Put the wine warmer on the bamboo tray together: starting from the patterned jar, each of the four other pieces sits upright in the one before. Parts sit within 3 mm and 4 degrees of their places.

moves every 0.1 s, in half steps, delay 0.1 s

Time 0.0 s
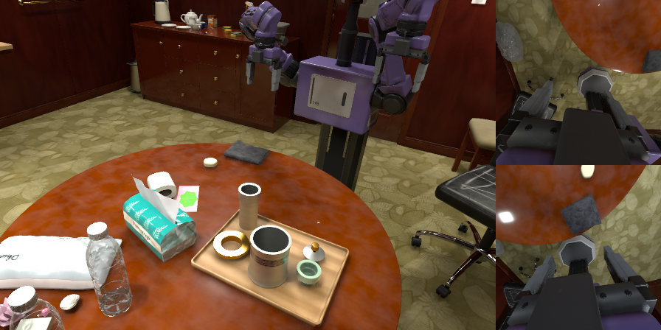C531 R514588530500600500422500562094e505549612 L600566469500600500422500562094e615537548

hold
Le509496499
Le523490499
Le537484497
Le538484496
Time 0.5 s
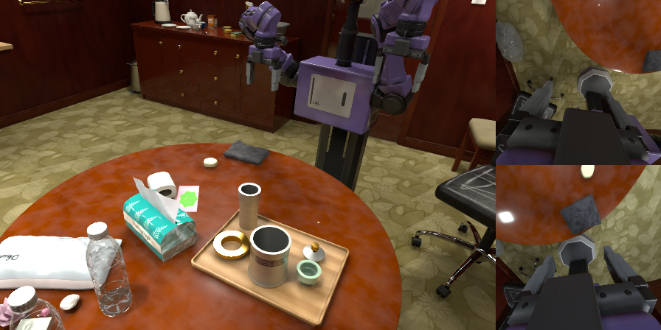C531 R514588530500600500422500562094e505549612 L600566469500600500422500562094e618536547

hold
hold
hold
B501500499
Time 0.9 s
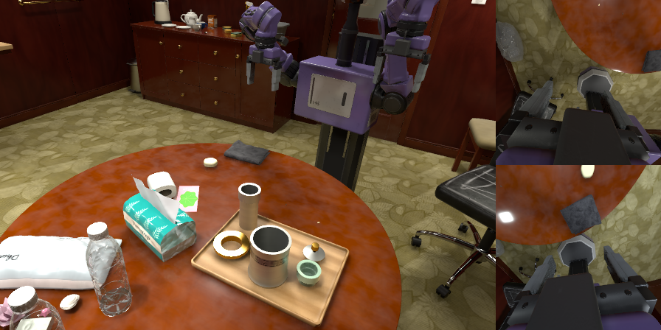C531 R514588530500600500422500562094e505549612 L600566469500600500422500562094e621535547

B507500492
B517500479
R496502498 B529499464
L489504495 B540498451
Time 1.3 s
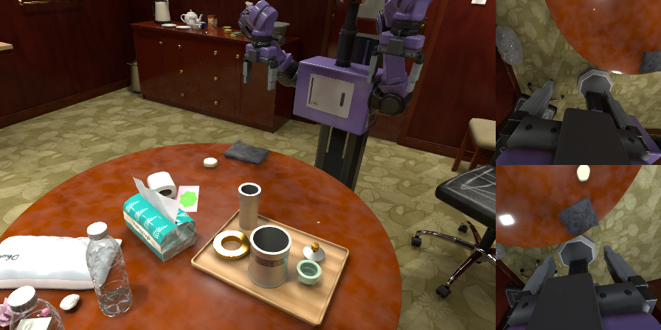C531 R506588530499600500425500567094e501549612 L590565465499600500425500567094e614535541

R492504498 L489502498 B549497440
B555497433
R497500502 B559496428
B562496425
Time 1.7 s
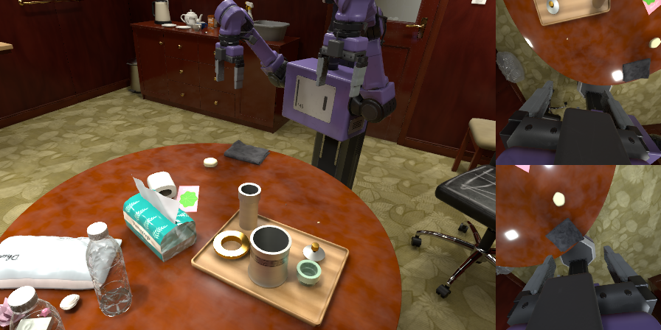C531 R477588535500600500440500580094e488549617 L546566455500600500440500580094e585535525

B562496425
B559496429
B554496434
B547497444
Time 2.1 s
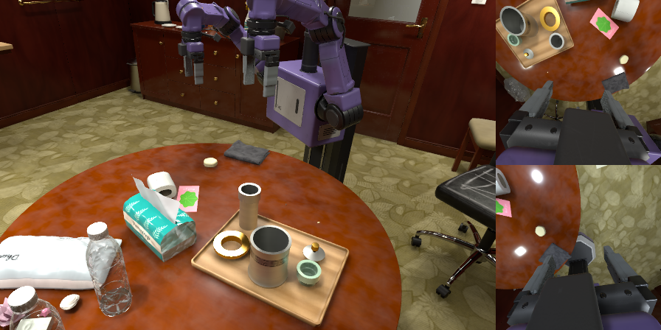C531 R446588547500600500458500591094e476549624 L496566454500600500458500591094e550535514

B537498456
B527499469
L507498500 B515499482
R506496498 L509498499
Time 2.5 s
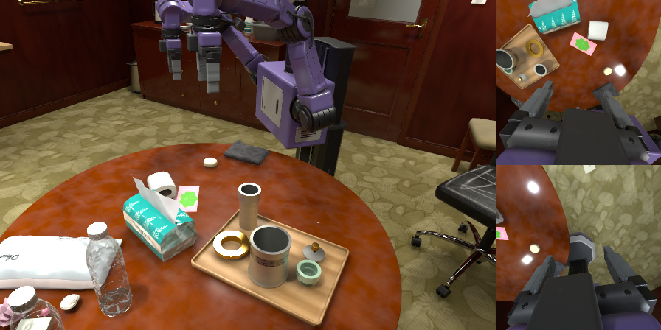C531 R433588555500600500467500595094e470549629 L473566457500600500467500594094e533535512

hold
R506498498
hold
hold
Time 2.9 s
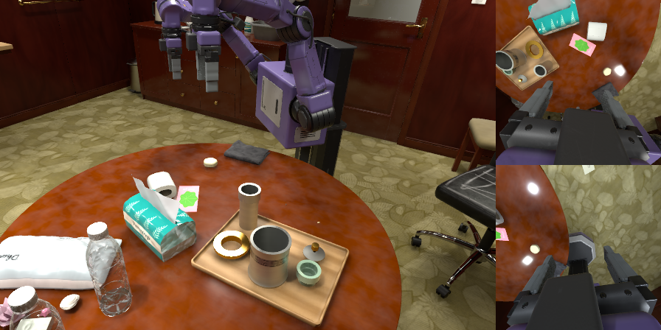C531 R434588554500600500467500595094e470549628 L475566457500600500467500594094e534535512

hold
hold
hold
hold
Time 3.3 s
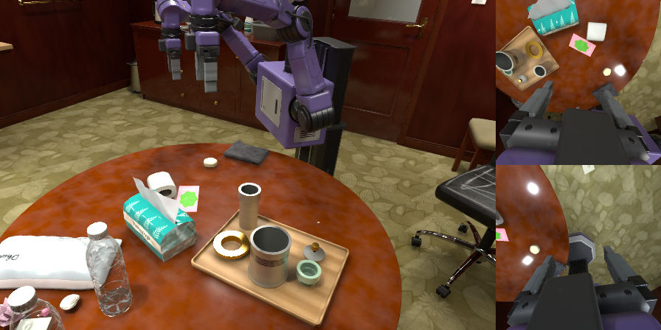C531 R434588554500600500467500595094e470549629 L474566457500600500467500595094e533535512

hold
L504514485
L512530468500502500500
L522554444500504500500
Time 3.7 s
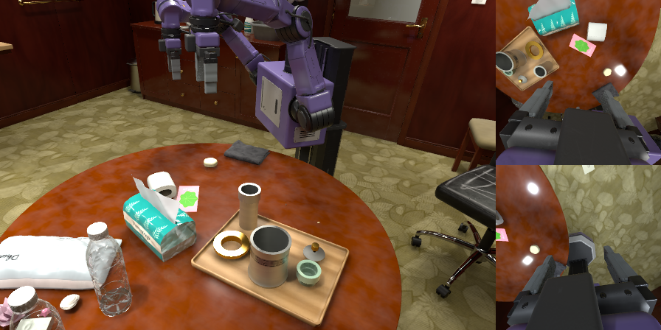C531 R434588555500600500468500595094e470549629 L475568455500600500468500595094e533535511

L529568425500506500500
L532580415500506500500
L534582412500506500500e484506465
L534584412498506501500
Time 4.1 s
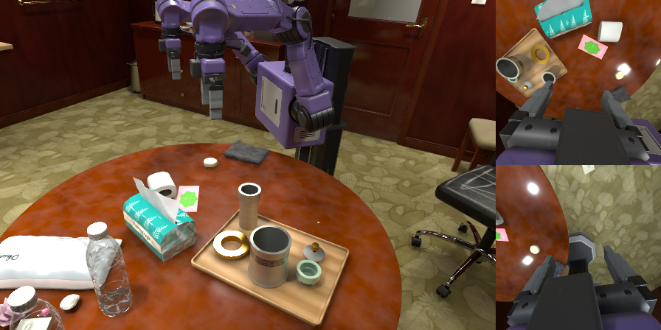C531 R434588554500600500468500595094e470549629 L480582440500600501471499596094e532535506

L533582410498506501500
L531582411497506499500
L533584410499506498500
L533586413499506498500
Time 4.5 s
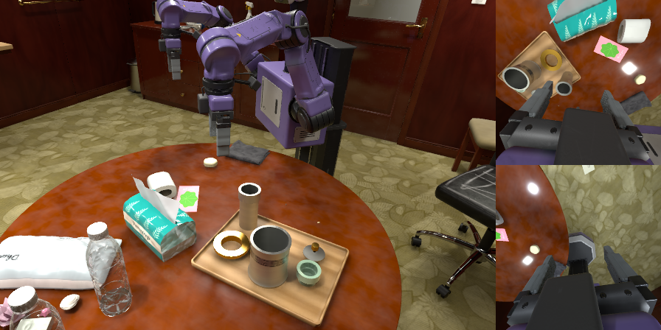C531 R434588554500600500467500595094e470549629 L486597424500600501475499597094e529537496

L532588415498506501500e483522436
L529592422498506501500e481526440
L527598429498506501500
L522608439497506499500
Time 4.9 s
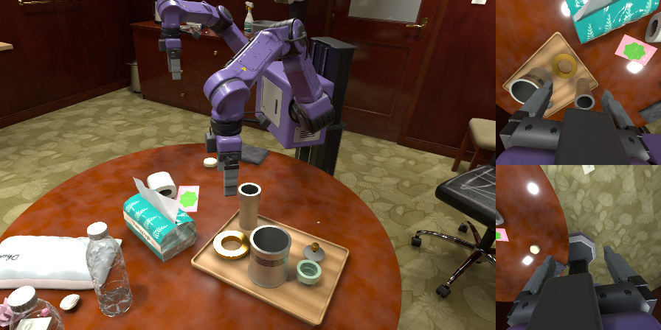C531 R434588554500600500467500595094e470549629 L491614409500600501479499598094e525542483

L518614449497506499500
L512614465498506501500
L509606477498506501500e479534461
L505584487e480528475
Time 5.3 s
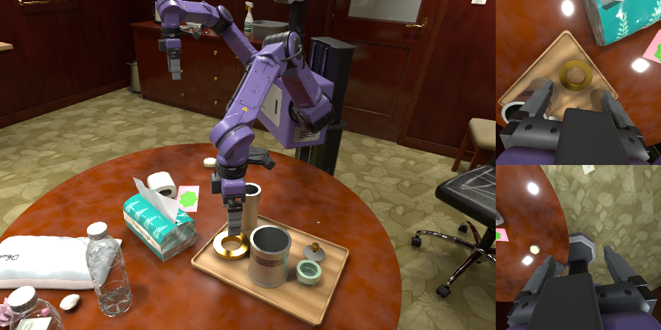C531 R434588554500600500467500595094e470549629 L494635402500600501483499599094e522548474

L503560493
L500534500
L501518502500502500500
L500508500
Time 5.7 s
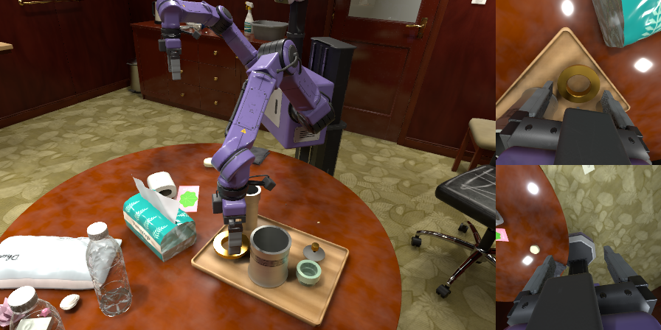C531 R434588554500600500467500595094e470549629 L494643401500600500484500599094e520551472

hold
hold
hold
hold
L498508501
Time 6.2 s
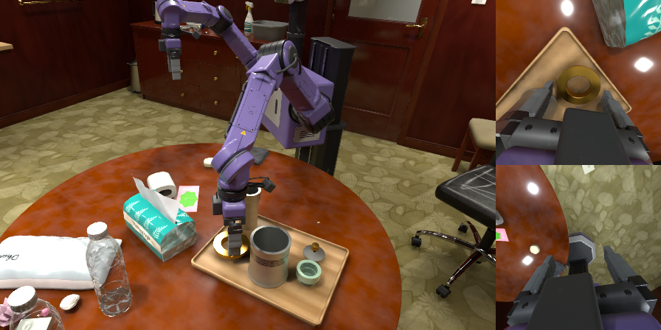C531 R434588554500600500468500595094e470549629 L494643401500600500485500599094e520551471

L498520501500498500500
L498528501
L500526500
L500516500
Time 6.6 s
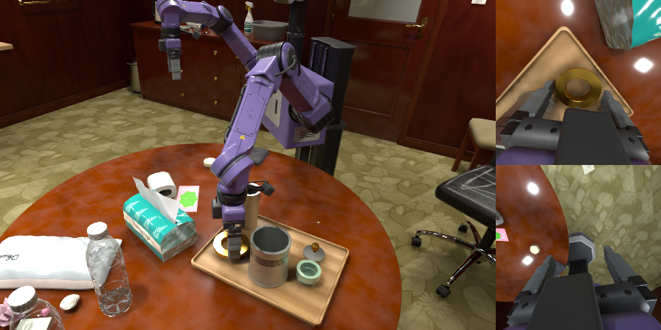C531 R434588554500600500467500595094e470549629 L494648401500600500484500599094e519553470

hold
hold
L498500501498500501460
L498500501498500501460
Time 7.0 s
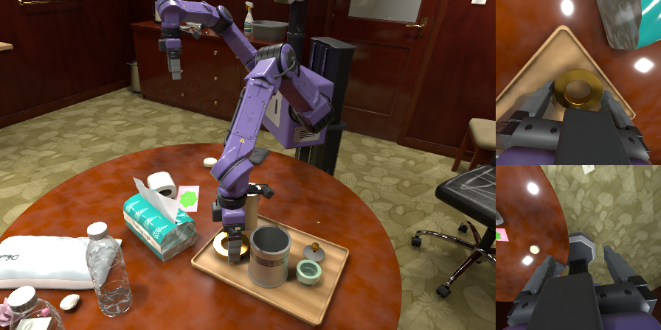C531 R434588554500600500467500595094e470549629 L494649401500600500484500599093e519553470

L500500500500500500460
L500500500500500500490
L500496500500500500490
L500480500500500500490
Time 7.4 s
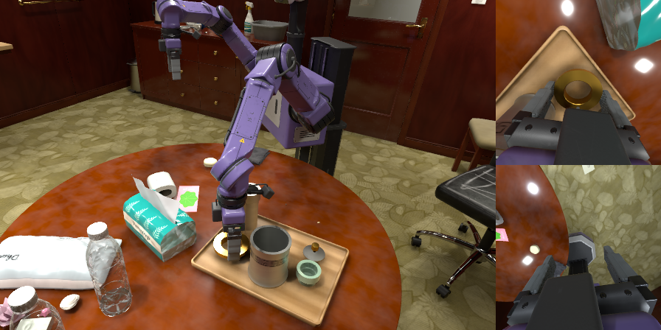C531 R434588554500600500468500595094e470549629 L494649401500600500484500599089e519553470

L500458500
L500426500
L503402501e517472525
L507388496
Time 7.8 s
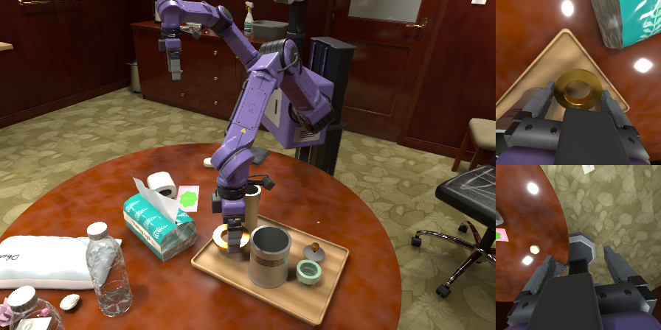C531 R434588554500600500467500595094e470549628 L494637401500600500484500599089e522549473

L514386488
L531394474
L548408460
L567430445
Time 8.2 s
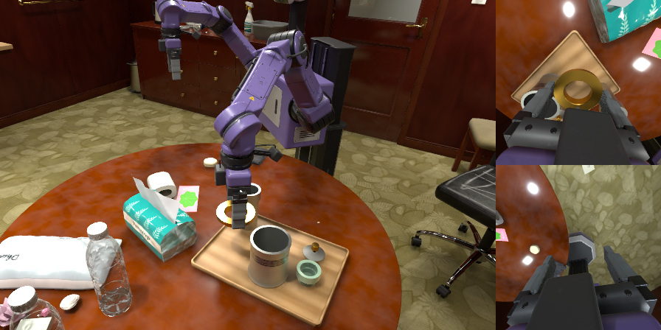C531 R433588554500600500468500595094e470549629 L499618397500600500484500599089e528545474

L577452436
L579480434
L570502443e525518459
L546518461
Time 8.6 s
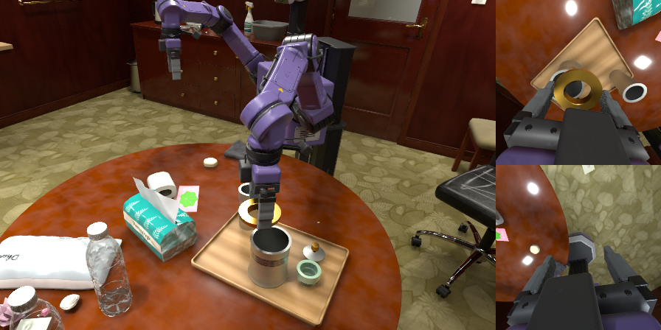C531 R434588554500600500467500595094e470549629 L512612385500600501484499599089e535547465

L523524480
L507520493
L503514501
hold
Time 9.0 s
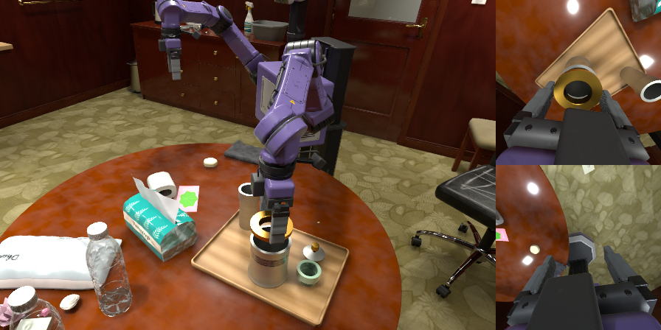C531 R434588554500600500468500595094e470549629 L515616382500600500484500599089e535549463

hold
hold
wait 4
L498508501499500506500
L496518501498500511500
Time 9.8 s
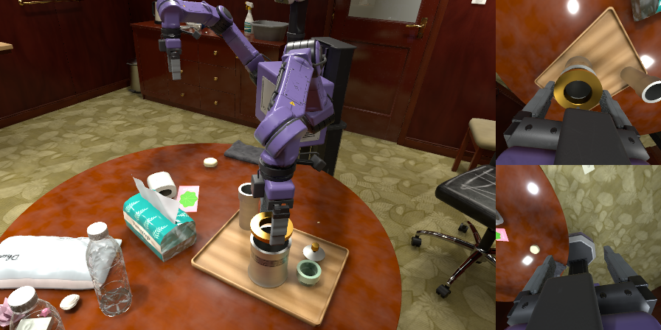C531 R434588554500600500467500595094e470549629 L515617382499600500484500599089e535548463

L498522501497500514500
L501518502497500514500
L506514501
L506512501
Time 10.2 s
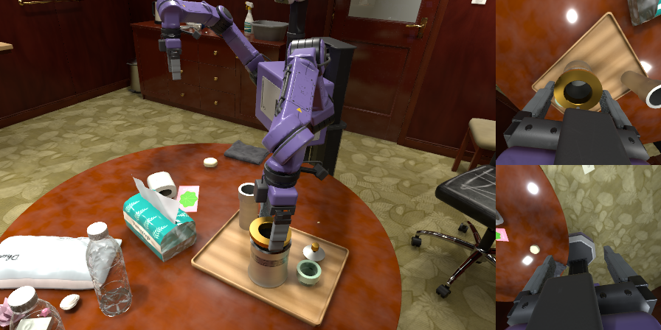C531 R434588554500600500467500595094e470549629 L515621382491600499484500599089e538547463

L506510501499500498500
L504510502501500494500
L501510502502500489500
L498512501503500483500
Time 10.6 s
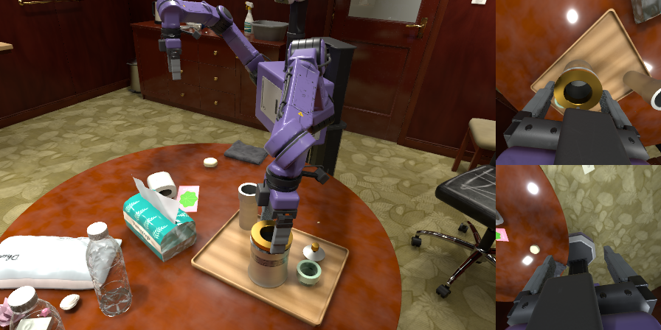C531 R434588554500600500468500595094e470549629 L516623383494600499484500599089e537548463

L497510499
hold
hold
hold
hold
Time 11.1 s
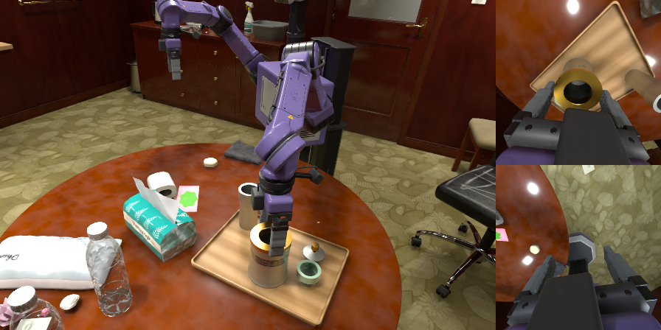C531 R434588554500600500467500595094e470549629 L516625383499600500484500599089e534550462

L500502500500500500510
hold
hold
hold
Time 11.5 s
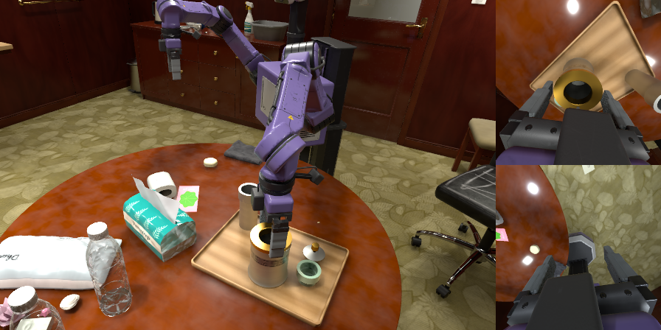C531 R434588554500600500468500595094e470549629 L516625382499600500484500599094e534550462

L501496502
L501480502
L500462507500500500497
L489454534
L479460570500500500496e489460566
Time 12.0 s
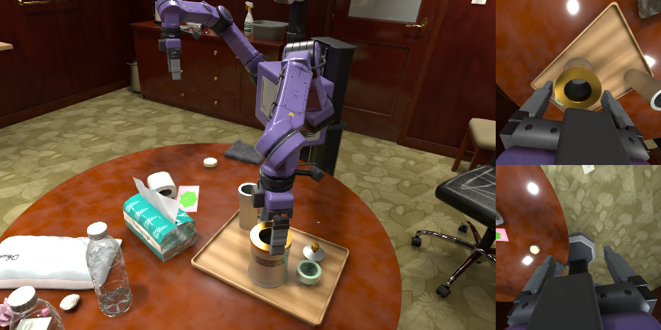C531 R434588554500600500467500595094e470549628 L516621383499600500484500599091e535547464

L471472597
L469482611500500500497
L468488616502500499500
L469492615502500499497e484470601
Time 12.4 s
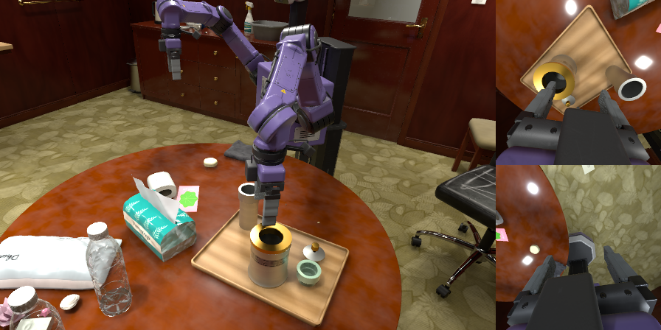C531 R434588555500600500468500595094e470549628 L511616401499600499484501599084e533539482

L469494608e475482599
L471498597e466494593
L478508571e473502567
L488516542
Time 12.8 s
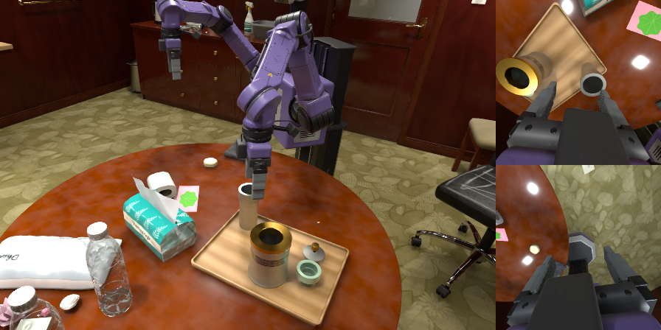C531 R434588555500600500468500595094e470549628 L506615420500600499484501599081e528537499

L495520518
L500516507
hold
hold
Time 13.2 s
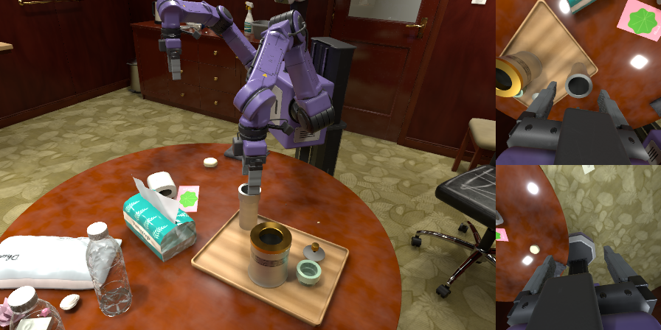C531 R434588554500600500467500595094e470549628 L505618423500600500484500599081e528537500

L500500500
hold
hold
L500510500
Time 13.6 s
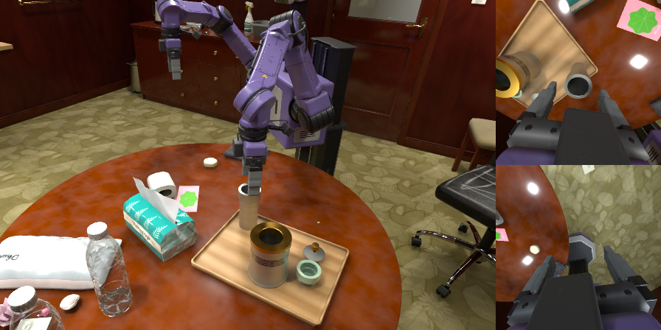C531 R434588554500600500467500595094e470549629 L505618423500600500484500599081e528537500

L498522501
L498540501
L500548500
L500536500
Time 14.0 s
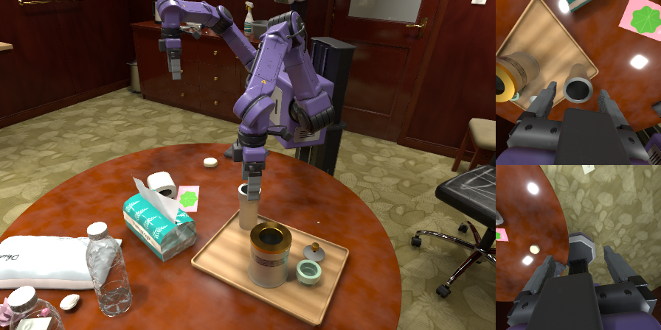C531 R434588554500600500468500595094e470549629 L504624423500600500484500599081e526538498

hold
L501502502
L501500502500500500460
L500500500500500500460
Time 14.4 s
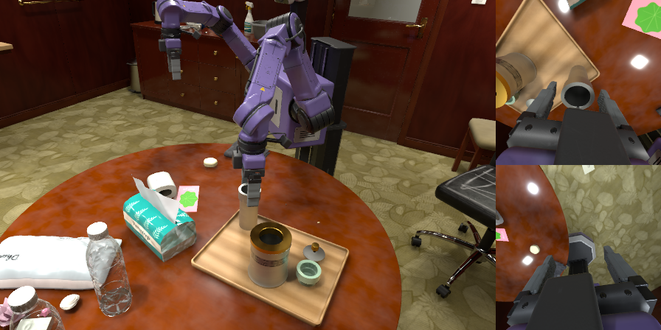C531 R434588555500600500468500595094e470549629 L505626424500600500484500599073e526538498

L500500500502500499460
L500500500500500500490
L500500500500500500490
L500500500500500500490
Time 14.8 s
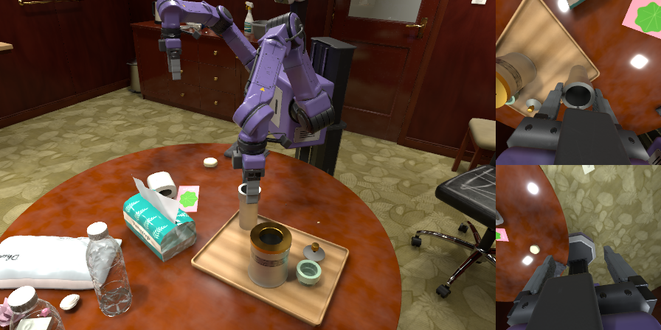C531 R434588554500600500467500595094e470549629 L504626424500600500484500599057e526538498

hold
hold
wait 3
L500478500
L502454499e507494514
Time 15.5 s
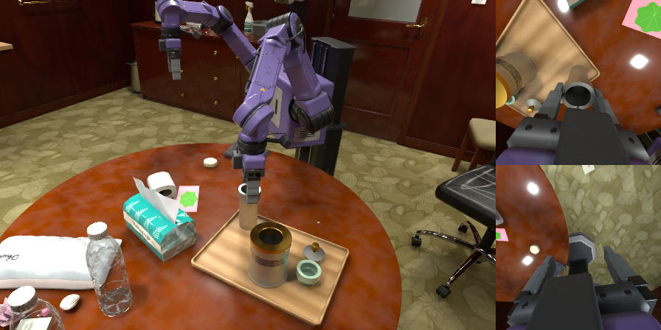C531 R434588554500600500467500595094e470549629 L504626423500600500484500599057e526538498

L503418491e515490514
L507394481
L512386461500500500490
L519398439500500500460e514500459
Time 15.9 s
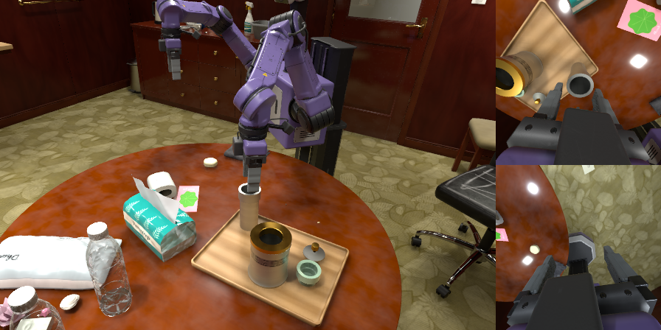C531 R434588555500600500468500595094e470549629 L505611421500600500484500599052e530536499

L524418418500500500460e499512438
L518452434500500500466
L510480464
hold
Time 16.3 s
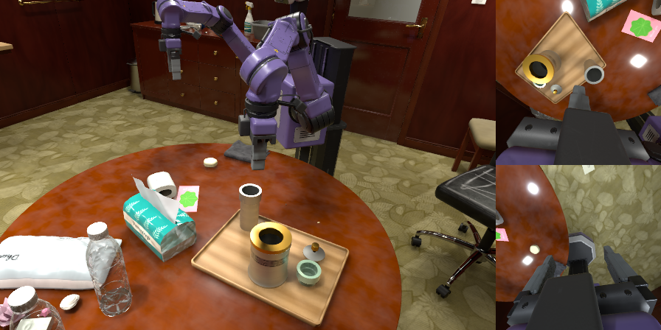C531 R434588554500600500467500595094e470549629 L508597409500600500484500599000e530538490

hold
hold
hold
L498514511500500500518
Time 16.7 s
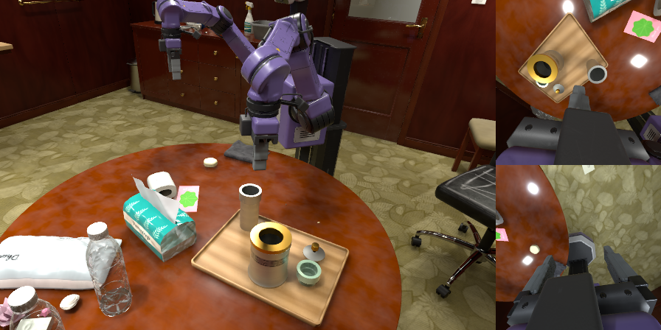C531 R434588554500600500468500595094e470549629 L509597409500600500484500599000e530538490

L494528526500500500540
L485548546500500500540
L482562558500500500540
L482574558500500500531
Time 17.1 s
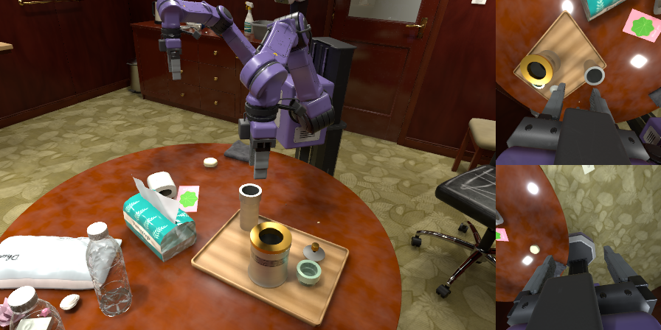C531 R434588554500600500467500595094e470549628 L507603414500600500484500599063e528537496

L485572546e476508533
L492558527502500499500
L497540514
L499524506
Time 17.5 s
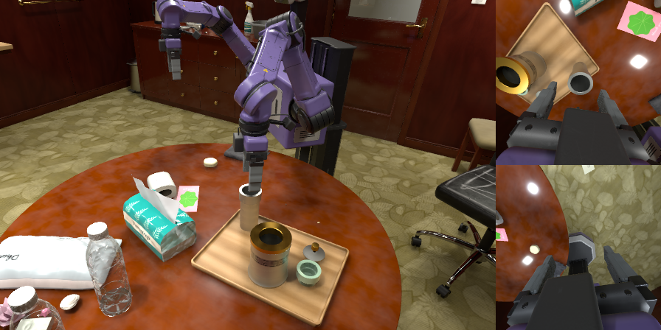C531 R434588555500600500468500595094e470549628 L505616422500600500484500599080e525539500

L499514503
L500508500
hold
hold
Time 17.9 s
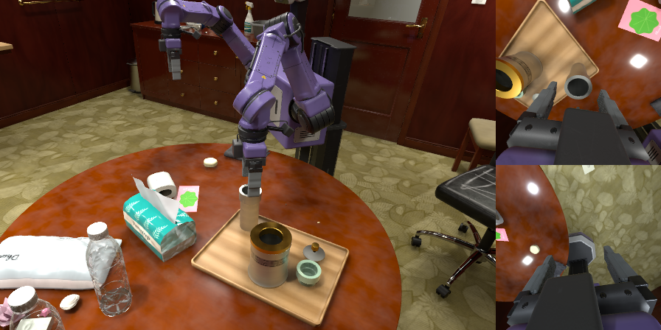C531 R434588554500600500467500595094e470549629 L505618422500600500484500599080e524539500

hold
hold
L503508501
L503520501498500501500
L503538501
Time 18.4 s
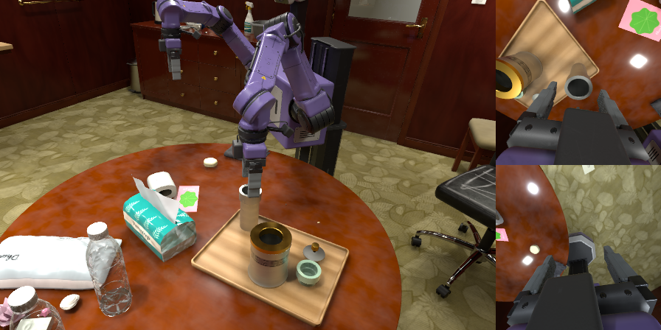C531 R434588554500600500468500595094e470549629 L505619422500600500484500599080e524539500

L500546500
L500536500
L500518500
hold
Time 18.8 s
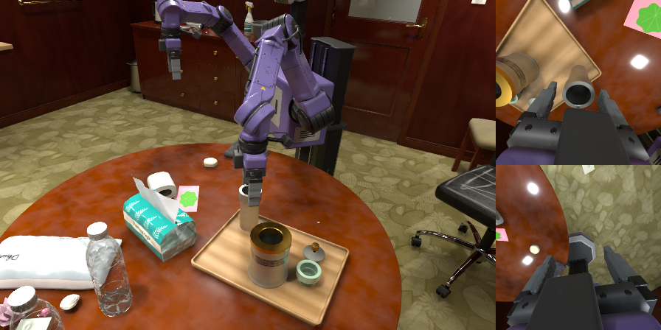C531 R434588554500600500467500595094e470549629 L505626422500600500484500599080e523540498

L501500502500500500460
L501498502500500500460
L500500500500500500460
L500500500500500500490
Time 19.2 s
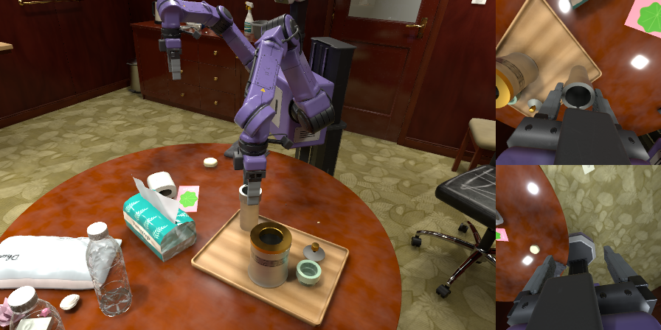C531 R434588554500600500468500595094e470549629 L505626422500600500484500599057e523540498

L500500500500500500490
L500500500500500500490
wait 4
L500478500
L502454499e506494513
L503418491e516490513
